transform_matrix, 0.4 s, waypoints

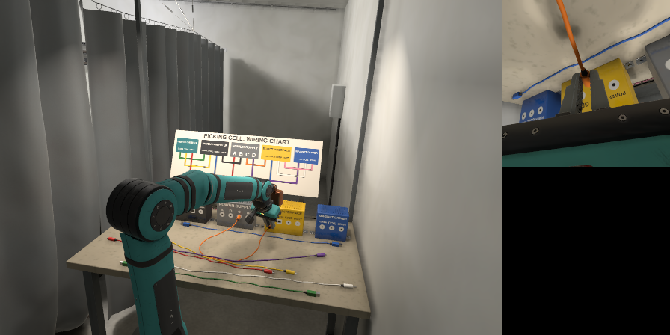R 556 -290 86, 42 -27 -87, 53 85 -1, 12. Base. Camera -642 -194 721, 95 -1 -31, 0 -100 3
matrix: -0.736 0.532 0.419 0.556 0.459 0.846 -0.271 -0.290 -0.498 -0.007 -0.867 0.086; gripper: 0.012
base: 0.000 0.000 0.000

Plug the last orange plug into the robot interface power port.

matrix: -0.843 0.239 0.482 0.588 0.208 0.971 -0.118 -0.285 -0.496 0.001 -0.868 0.072; gripper: 0.000
